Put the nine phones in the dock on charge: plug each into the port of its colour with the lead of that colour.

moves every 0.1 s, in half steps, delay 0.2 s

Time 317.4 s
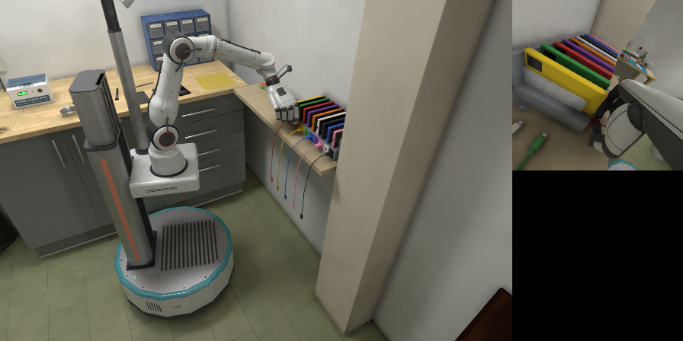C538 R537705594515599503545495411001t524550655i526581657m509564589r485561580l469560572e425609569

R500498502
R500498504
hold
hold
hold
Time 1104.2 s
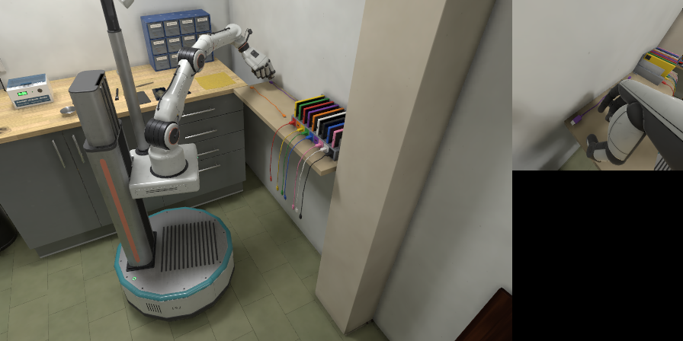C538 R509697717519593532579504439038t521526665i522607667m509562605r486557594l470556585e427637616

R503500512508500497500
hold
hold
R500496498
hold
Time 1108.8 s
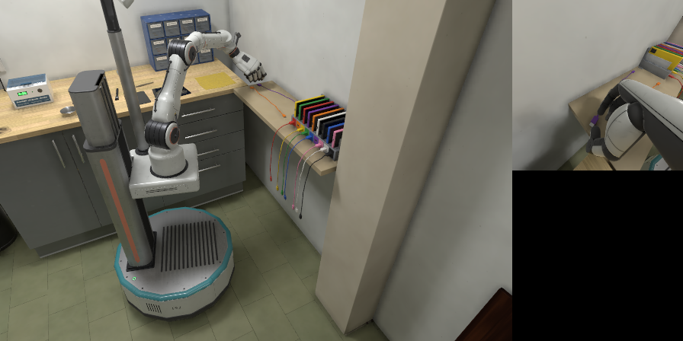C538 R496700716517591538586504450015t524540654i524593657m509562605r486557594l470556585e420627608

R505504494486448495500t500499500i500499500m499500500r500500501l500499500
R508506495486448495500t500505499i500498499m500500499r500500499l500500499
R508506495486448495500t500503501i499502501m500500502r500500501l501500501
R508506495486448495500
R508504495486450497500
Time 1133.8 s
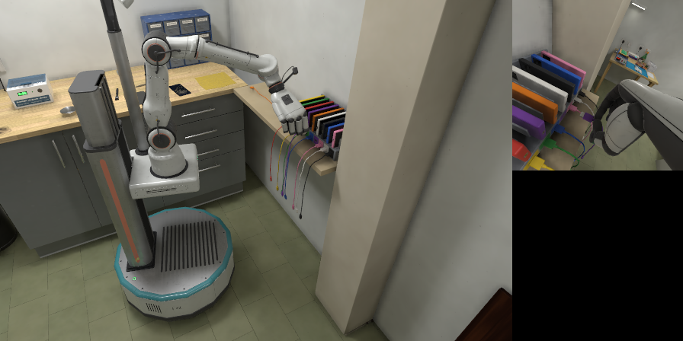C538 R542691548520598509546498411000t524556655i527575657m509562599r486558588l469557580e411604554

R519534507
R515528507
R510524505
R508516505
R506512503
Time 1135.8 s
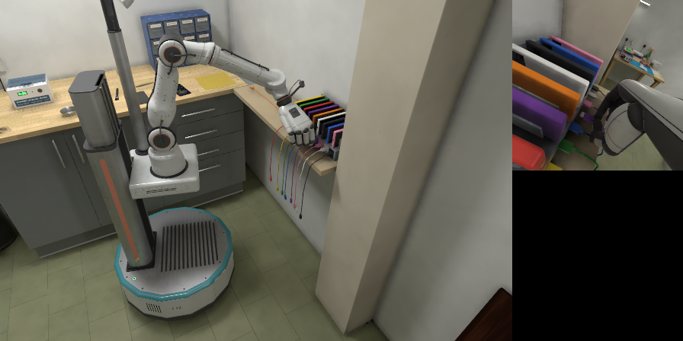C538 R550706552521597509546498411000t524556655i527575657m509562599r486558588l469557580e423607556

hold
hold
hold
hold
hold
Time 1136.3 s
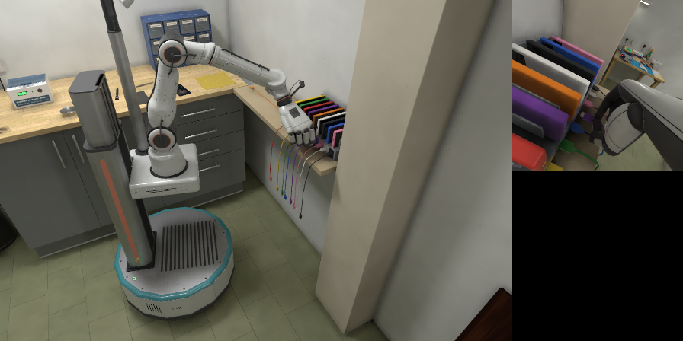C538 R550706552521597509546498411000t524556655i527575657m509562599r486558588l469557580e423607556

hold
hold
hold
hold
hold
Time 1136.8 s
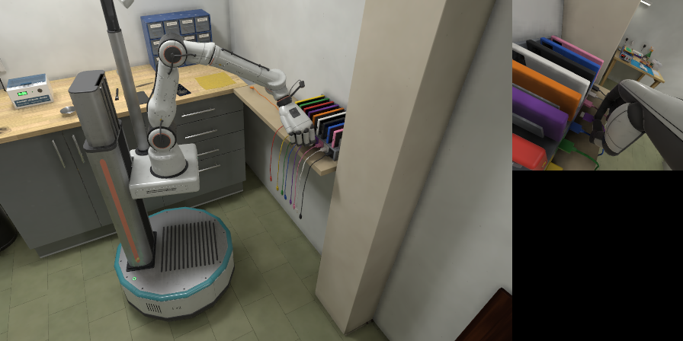C538 R550706552521597509546498411000t524556655i527575657m509562599r486558588l469557580e423607556

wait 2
R500498498502502502500
R502500498
R504500498502500502500
R502500498
R502500498504500500500
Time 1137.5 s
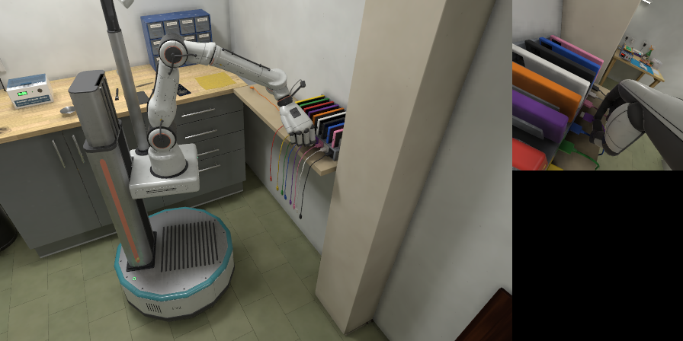C538 R551706552520598509545499411000t524556655i527575657m509562599r486558588l469557580e424607556

R502500498504500500500
R502498498
hold
hold
hold
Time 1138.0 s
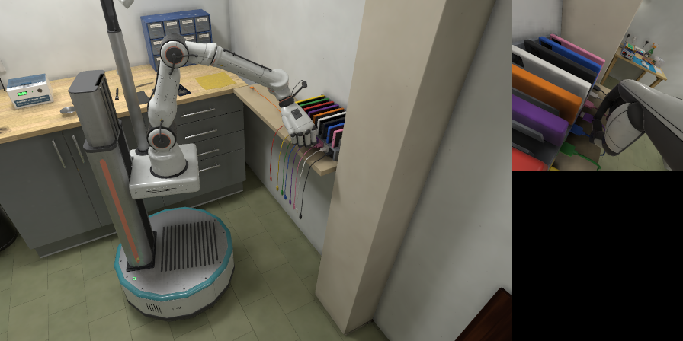C538 R552706551519597512546502411000t524556655i527575657m509562599r486558588l469557580e425607556

hold
R500498500
hold
R500498502
R502498502
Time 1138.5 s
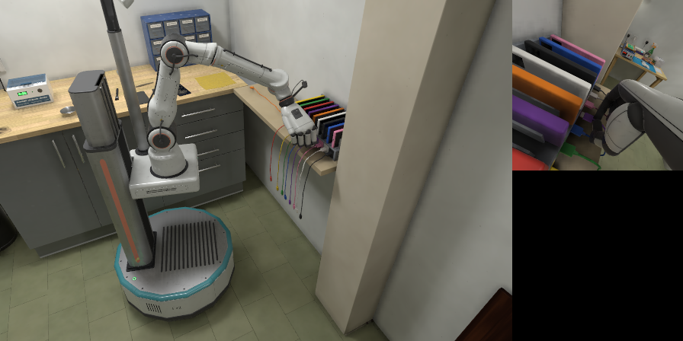C538 R552706552519597512546501411000t524556655i527575657m509562599r486558588l469557580e425607556

hold
R502498500
hold
hold
hold
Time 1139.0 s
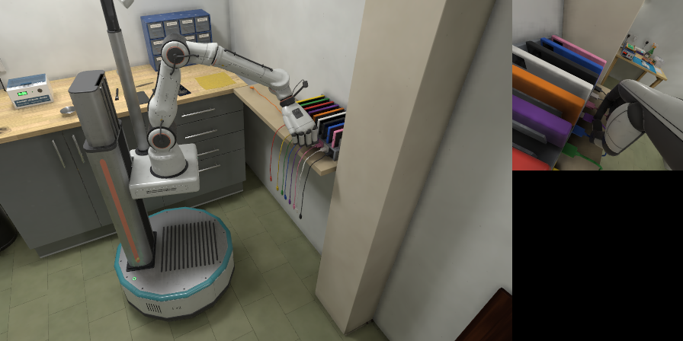C538 R553706552519597511546501411000t524556655i527575657m509562599r486558588l470557580e426608556

hold
hold
R500498502500502500500
R500498502498504500500
R500498504m500500499
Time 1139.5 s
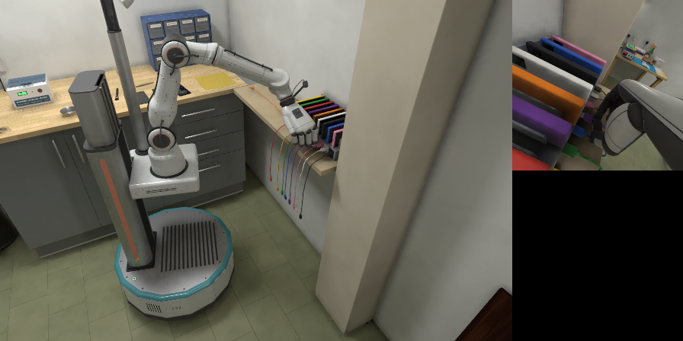C538 R553706552519597512545501411000t524556655i527575657m509562599r486558588l469557580e426608556

R500500504498504498500
R502500504498504498500l501500499
R502500504498504500500
R502498504498504500500
R502498504498504498500r499500499
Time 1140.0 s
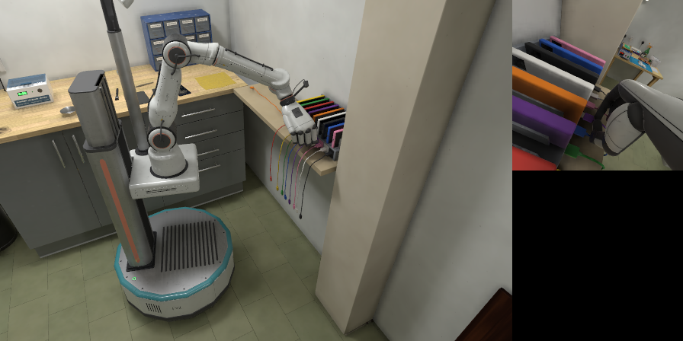C538 R553706553521597509542500409000t524556655i527575657m509562599r486558588l470557580e427608557

R504498504
hold
hold
hold
hold
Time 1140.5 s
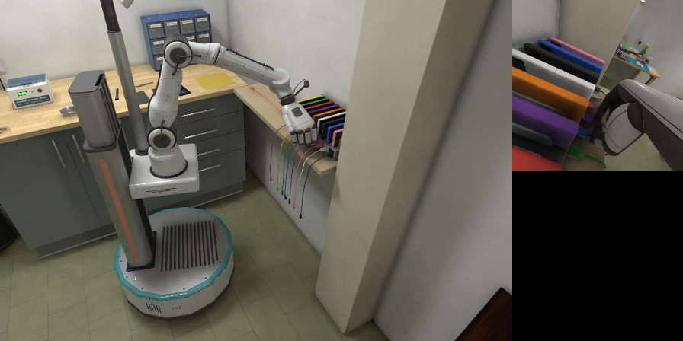C538 R553706553521597508540498408000t524556655i527575657m509562599r486558587l470557579e428608558

hold
hold
R506498503
R508498505
R511498507
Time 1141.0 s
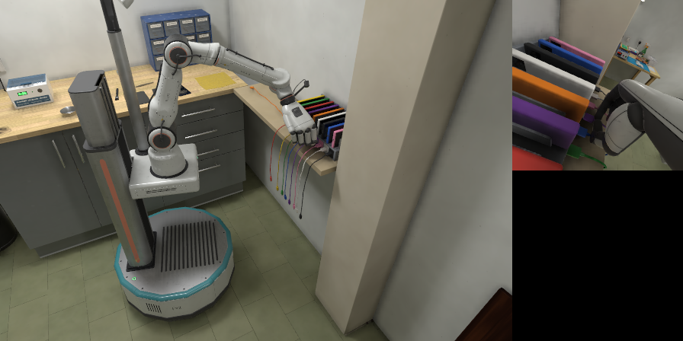C538 R553706553521597508540498408000t524556655i527575657m509562599r486558587l470557579e428608558

R513498507
R515498507
R515500507
R511498507
hold
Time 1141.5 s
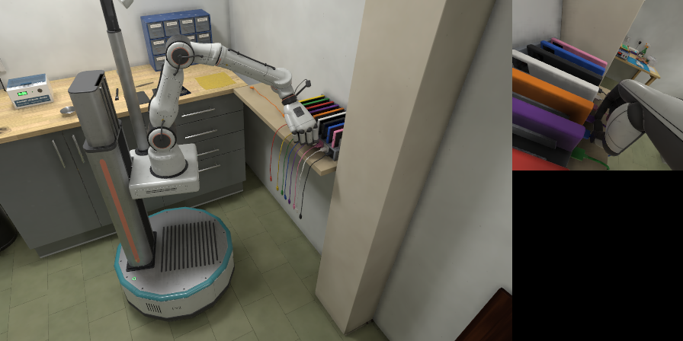C538 R555706553521597508540499408000t523557655i527575657m509562599r486558587l470557579e429609558

Rm500500499l500500499
hold
hold
hold
hold
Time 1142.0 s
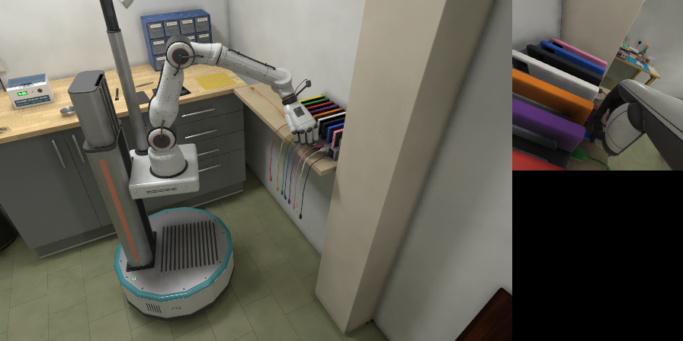C538 R555706554521597508540499408000t523557655i527575657m509562598r486558587l469557578e430609558

hold
Rl501500500
R502498504t501502499i500497498m500500501r500500501l501500501
R496498502t501496499i499504499m500500503r500500503l501500502
R496498500t501490500i499511499m500499505r500498504l500500504
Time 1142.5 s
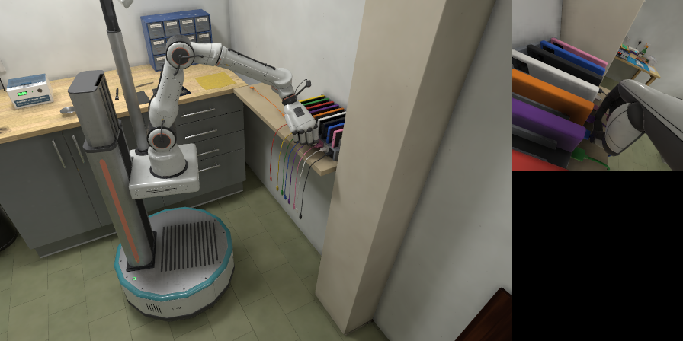C538 R555706554521597508540499408000t523557655i527575657m509562598r486558587l469557578e430609558

R496498500t501488500i499512499m499499505r500498504
R498496500t501490502i499510500m499500503r500500503
R498494498t500496500i499504500m500501503r500500503l501500502
R496488498m500501502r500501502
R494482498t500499499l501499501
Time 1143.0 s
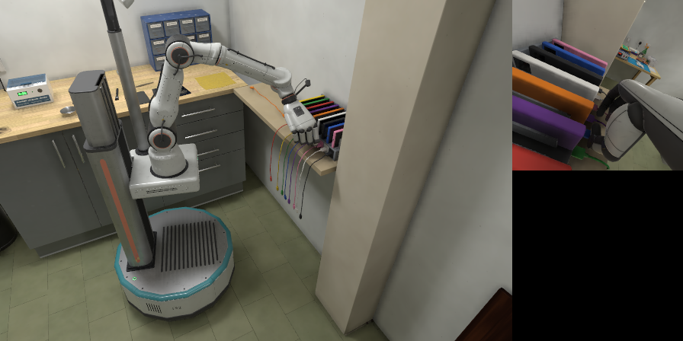C538 R555705554521597508540498408008t525545655i525588656m509561604r486557592l469557582e429609558

R490482497498498500500t500497500i500502500l500499501
R484486497498496502500
R474480498496494502500
R462474501494492504500l501500500
R447466512494486504500
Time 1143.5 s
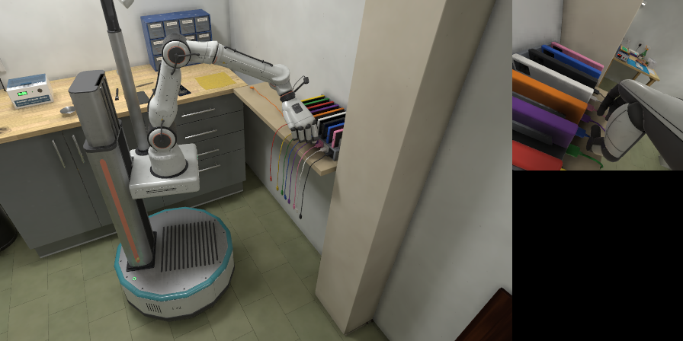C538 R552702553520598507542498409013t524542655i525591656m509562605r486557594l469556584e426608557

R436466527494482504500
R430466552494478502500
R428474572496474502500
R425480594498468504500
R427484610500466504500
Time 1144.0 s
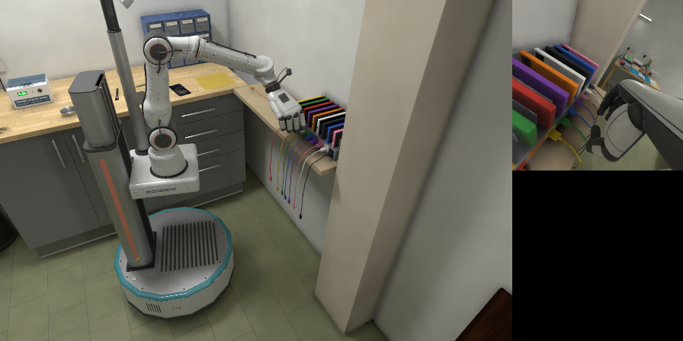C538 R536694561517598504556493417014t524542655i525591656m509562605r486557594l470556584e410604555

R427486618500466502500
R426488620502466502500
R430488620502464504500
R436490622502464504500
R446494625502462504500
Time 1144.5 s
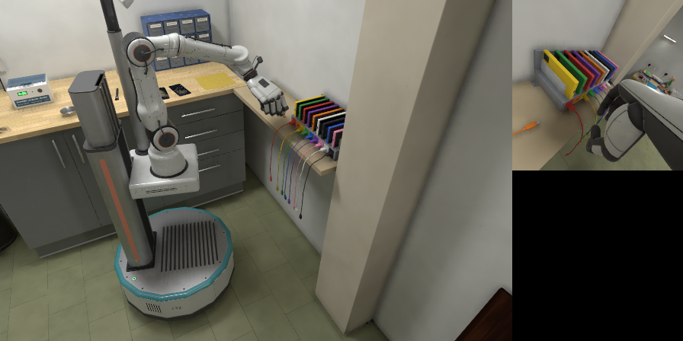C538 R516690591515599507578492438014t524542655i525591656m509562605r486557594l470556584e395604549

R454498628504460504500
R467500631504458504500
R477502634504456502500
R483504642504454502500
R485504642504454502500
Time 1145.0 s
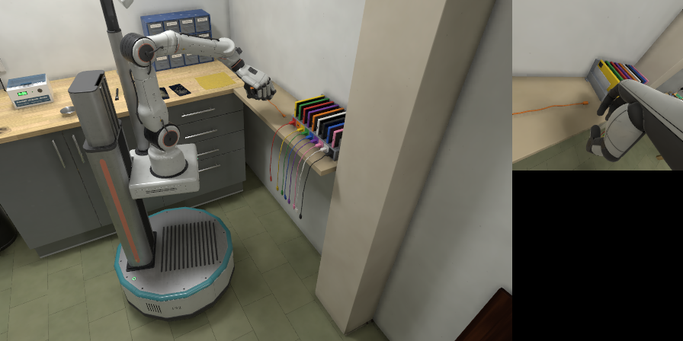C538 R503689625511599511595493470014t524542655i525591656m509562605r486557594l470556584e395604548

R485504640504456502500
R485504640504456502500
R485510640504454500500
R487514636504454500500
R486522630504456502500
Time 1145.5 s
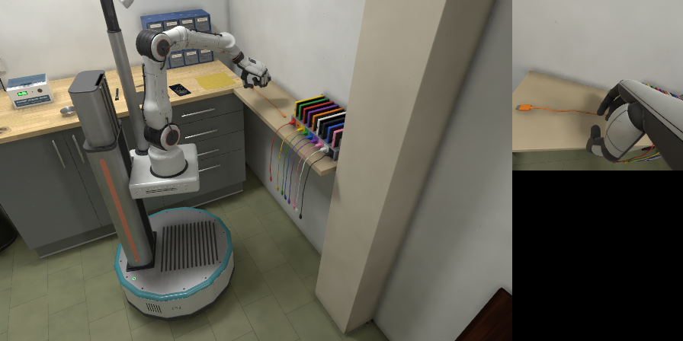C538 R497690663504599513599494510014t524542655i525591656m509562605r486557594l470556584e405604561

R484530624506458502500
R485538612506460502500
R488542593506466500500
R490538571506476500500
R492530551506482502500
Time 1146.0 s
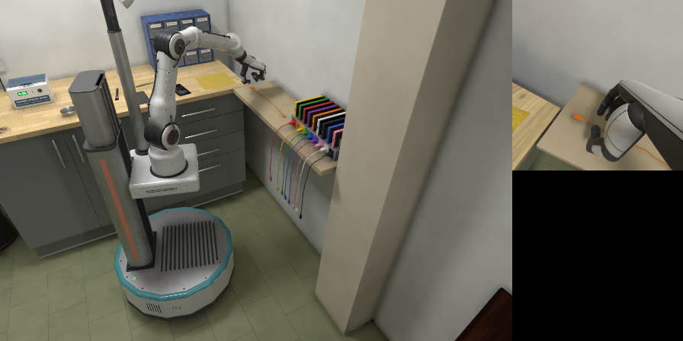C538 R492699695498599513588496547014t524542655i525591656m509562605r486557594l470556584e416609579

R496520526504490502500
R501512508504496500500
R500504502
hold
hold
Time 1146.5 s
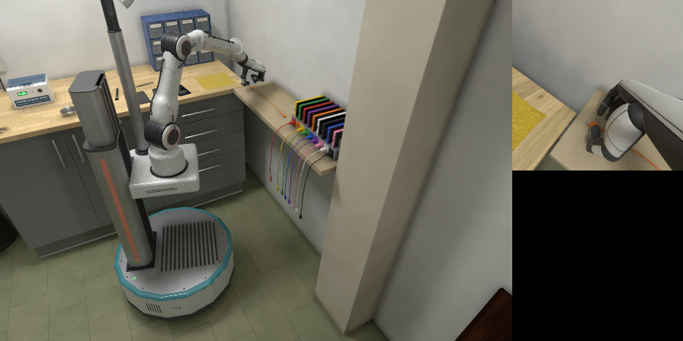C538 R491705705496599514582495557014t524542655i525591656m509562605r486557594l470556584e420613587

hold
hold
R502500494498506500500t500502500i500499500
R503502488496512498500t500505499i500496499m500500498r500500498l500500499
R503506482494518497500t500502500i500499500m500500501r500501500l500499500
R504508476494522497500t500503499i500497499m500500498r500500498l500500498
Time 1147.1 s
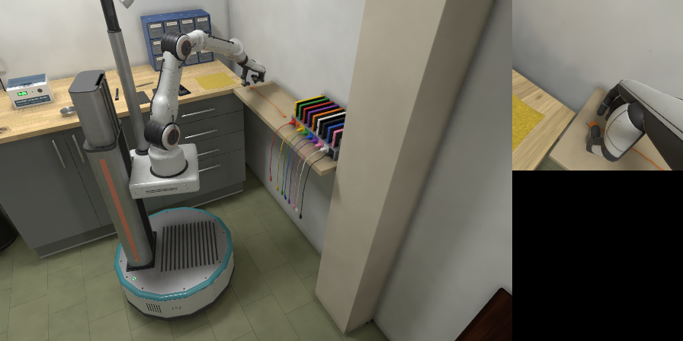C538 R491705704496599514584495555012t524542655i525591656m509562605r486557594l470556584e420613587

R504508478494522497500t500500501i500498500m500500501r500500501l500500501
R505508484494518497500t500503500i500496500
R503510490t500501500i500498500m500500501r500500501l501500501
R500512496t500501500i500499500m500500501
R498510498t500501499i500498499
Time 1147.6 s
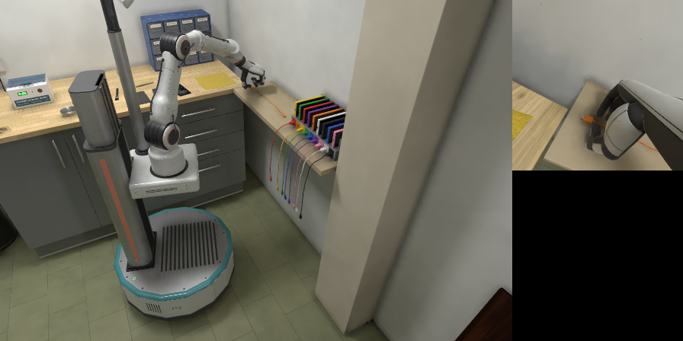C538 R493708699501600510592495539007t525546655i525587656m509561605r486557593l469556585e419613588

R498506498t500504498i501495498m500501497r500501497l500500497
Rt500499500i500499500m500501501r500500501l500500501
Rt500503499i500497499m500500499r500500499l500500499
Rt500499501i500502501m500500502r500500502l500500502
Rt500500501i500501501r500500501
hold
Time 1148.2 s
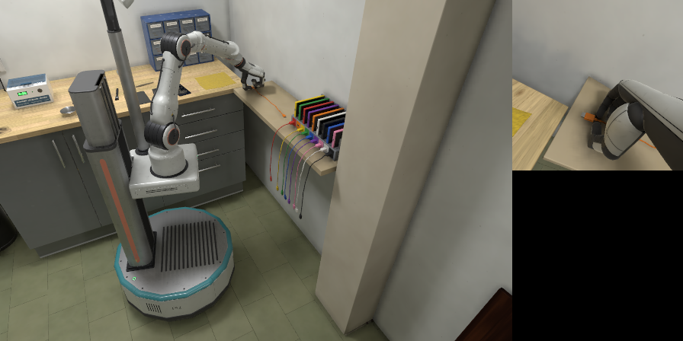C538 R493710699501600509592495540003t525549653i525584656m509562604r486557593l470556584e419614589

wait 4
R500498496
hold
hold
hold
R502498498500496500500
R504498498500492498500
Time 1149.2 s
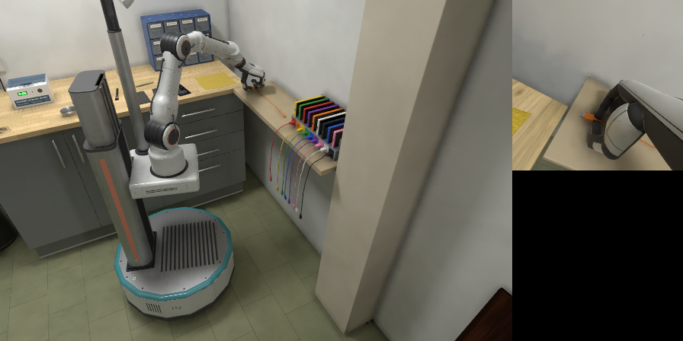C538 R493710699501600509592495540004t524548654i525586657m509562605r486557594l469556585e419614589

hold
R500496498
hold
Rt500505500i500495500
hold
Ri501495500
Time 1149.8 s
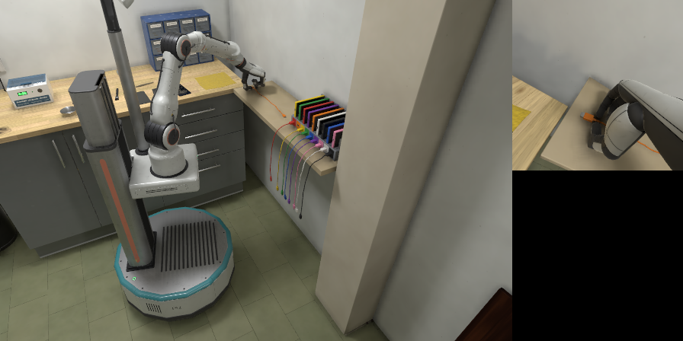C538 R494710699502600509590495543004t524548654i525586657m509562605r486557594l469556585e419614588

Rt500503500i501495500
Rt500503500i501495500
Ri500495500
Rt500503500i500495500
Rt500504500i500496499
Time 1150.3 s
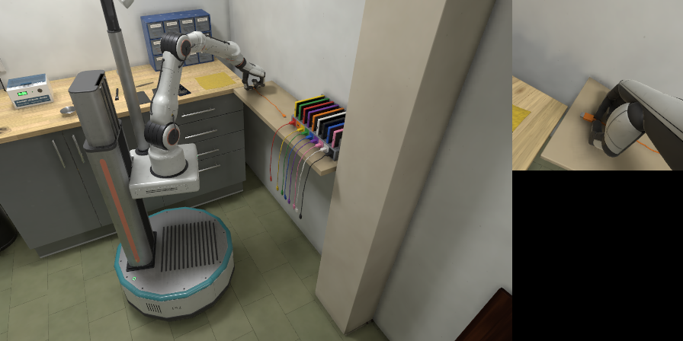C538 R494710699502600509590495543000t525554655i526578657m509562605r486557594l469556585e419614588

Ri500499499
Rt500502499i501497498
Rt500503498i501494497m500500498r500500497l501500498
Rm500500496r500500496l501500496
Rm500500495r500500496
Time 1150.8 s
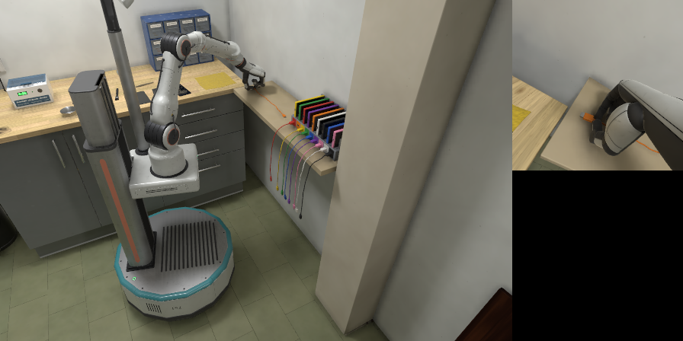C538 R494710699502600509590495543000t524556655i526577658m509562605r486557594l469556585e419614588

Rm500500496r500501496l500501497
Rm500500497l500501498
Rl500501498
hold
hold
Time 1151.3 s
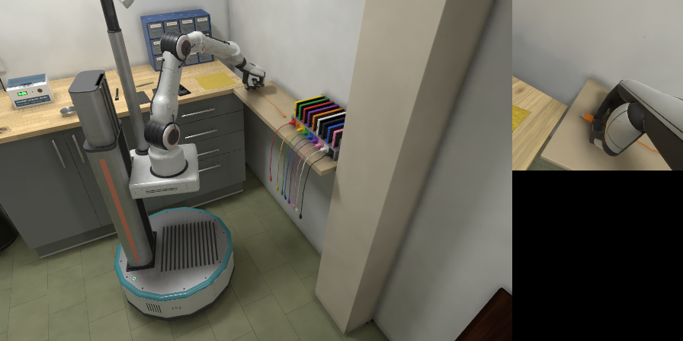C538 R494710699502600509590495543000t524556655i526575657m509562599r486558588l470557580e419614588

R500496496
R500492496
R502486494
R503484492
R503482490
R501482490500498502500
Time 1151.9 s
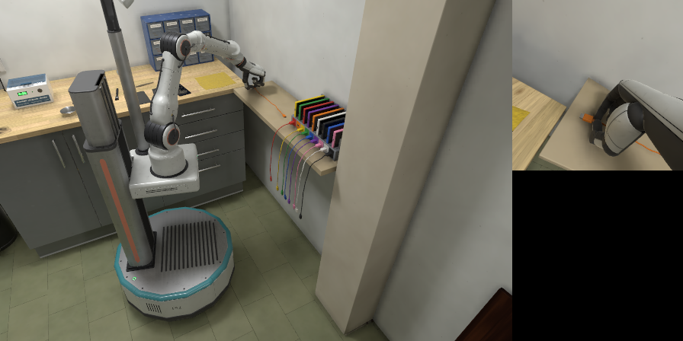C538 R494708698502600509590494543000t524556655i526575657m509562598r486558588l469557579e419613588

R499486492
R502490494500500500500
R500494496
hold
hold
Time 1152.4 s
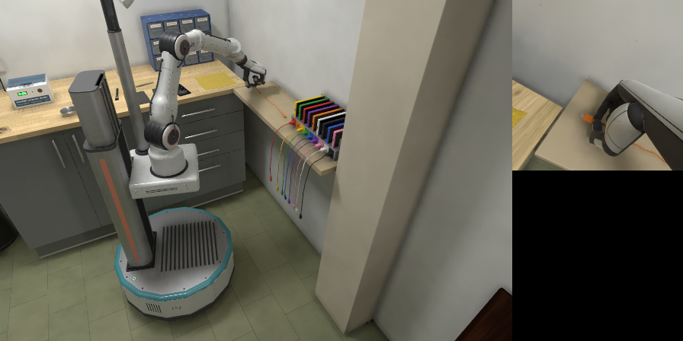C538 R495705696501600509590495543000t524556655i526575657m509562598r486558588l469557579e419612586

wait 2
R498496498
R498492498
R500488498
R500484496
R502476494500502500500
R503468492
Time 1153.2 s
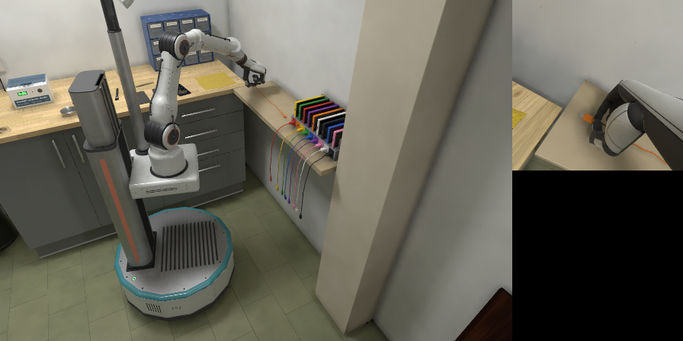C538 R495704696501600509590495543000t524556655i526575657m509562598r486558588l469557579e418612585

R503460488502504500500
R505452484502504500500
R506442479500506500500
R506438477500506500500
R508430473502508500500
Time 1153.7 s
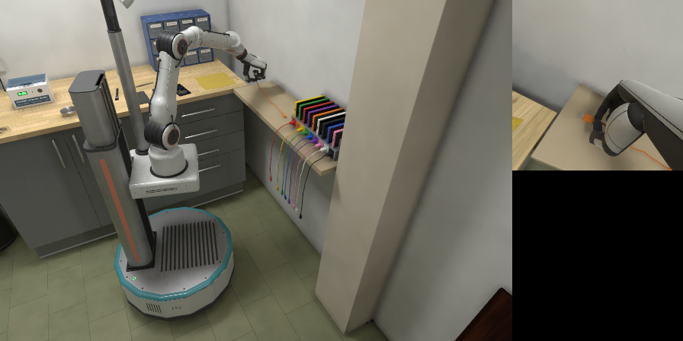C538 R496695694502599510591494541000t524556655i526574657m509562598r486558588l469557579e417610582

R510424469502508502500
R512420469502508502500
R511416467502510500500
R511416465502512500500
R511416463500512500500
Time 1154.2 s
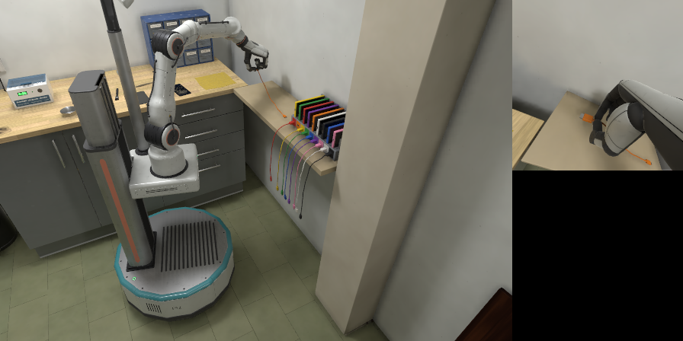C538 R498677687502599512594494534000t524556655i526574657m509562598r486558588l469557579e414608576

R513416463500510500500
R513416463502510500500
R513418463502512502500
R513420461500512502500
R511426461500514500500
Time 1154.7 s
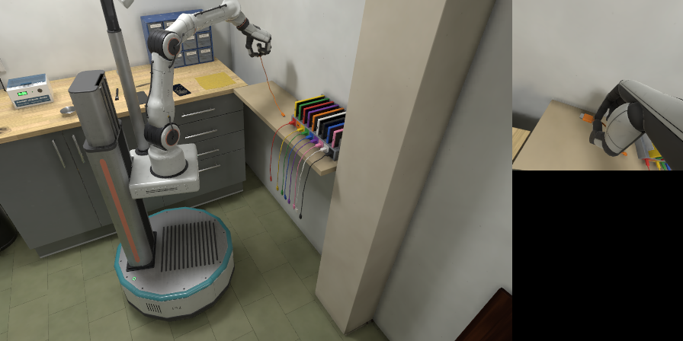C538 R502655678503599514597494524000t524556655i526574657m509562598r486558588l469557579e412607571

R513426459500516500500
R513428457500516500500
R514432455500516500500
R512436453500518500500
R510440449498520500500
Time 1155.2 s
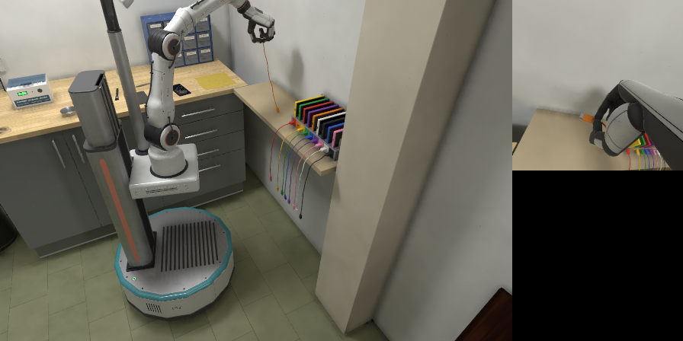C538 R506634668504599515599494510000t524556655i526574657m509562598r486558588l469557579e413607571

R508448445498522500500
R505456439498526500500
R499462434498528500500
R494468428498528500500
R492474422498530500500
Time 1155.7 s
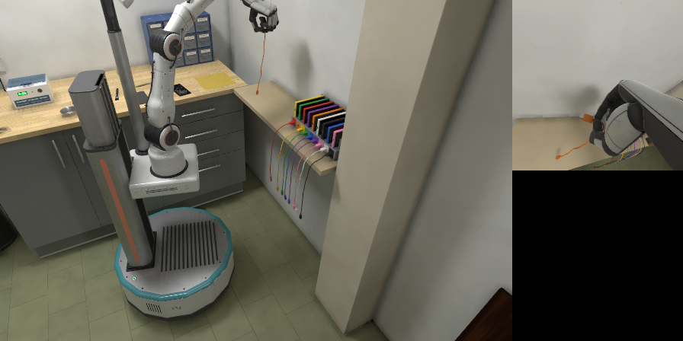C538 R509620654507599515599494490000t524556655i526574657m509562598r486558588l469557579e414607571

R487480419498532500500
R483486415498534500500
R479492411498536500500
R479500409496536502500
R479506409496534502500
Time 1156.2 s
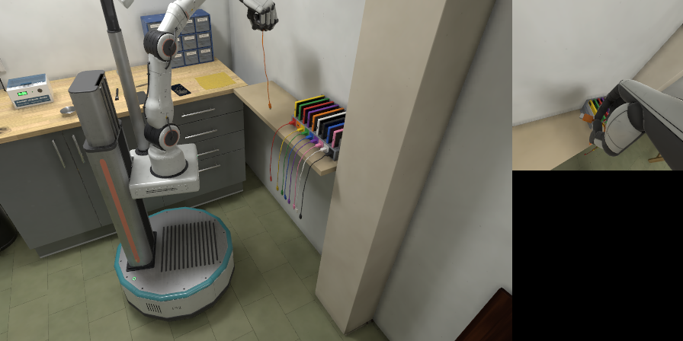C538 R507613634512598513592494462000t524556655i526574657m509562598r486558588l469557579e410605565

R483516413498532500500
R487526415498532500500
R492538422496530500500
R498546428496526500500
R503556436498524500500r500500499
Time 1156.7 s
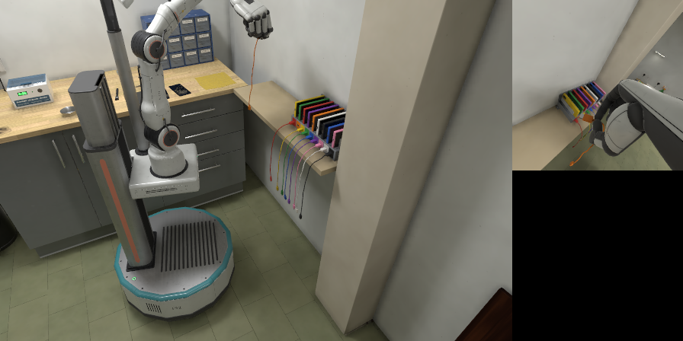C538 R502616610515598510576495436000t524556655i526574657m509562598r486558588l469557579e402603555

R509566441500522500500
R514576449500518500500
R518584452500516498500
R523590458500516498500
R525594462500514496500
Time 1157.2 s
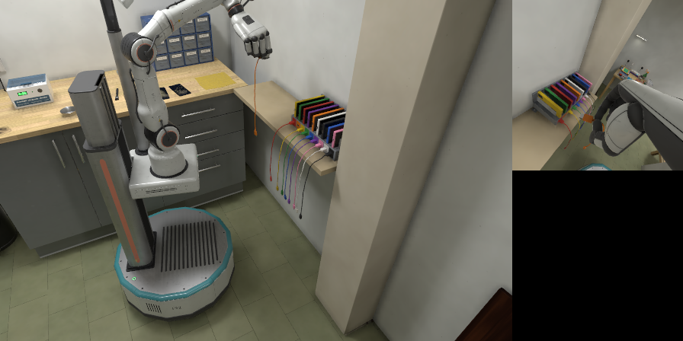C538 R504632594518598507561495421000t524556655i526574657m509562598r486558587l469557579e395604548

R527596464500512496500
R525596464502512496500
R525594468502510498500
R524590472500510498500
R522586476500508496500
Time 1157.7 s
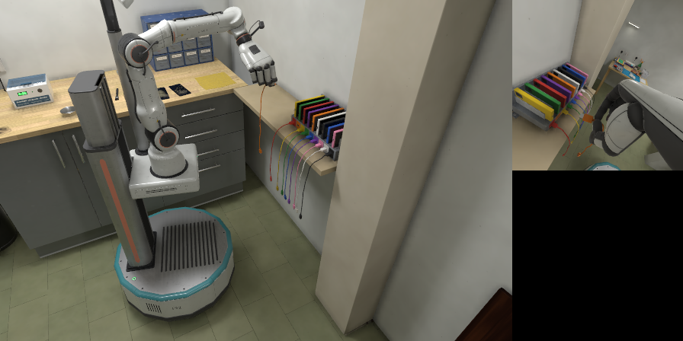C538 R511657584521598507551495414000t524556655i526574657m509562598r486558587l469557579e392604547

R522582480502508496500
R521576484502506498500
R521572488500504498500
R519568492500504498500
R518564499
